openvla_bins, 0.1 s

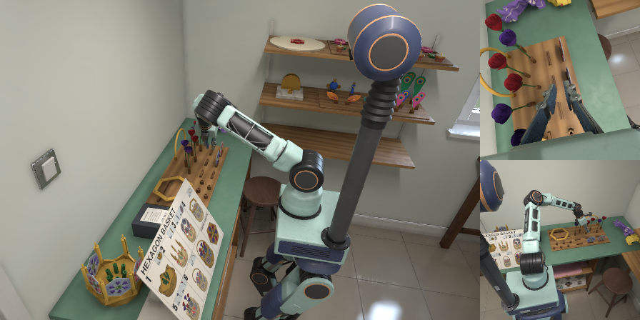R -150 -73 1576, 3 49 87, 99 12 -10, 20. Base. Camera 970, 6 -83 -55

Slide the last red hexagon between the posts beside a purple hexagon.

136 121 143 129 128 128 37 128 128 128
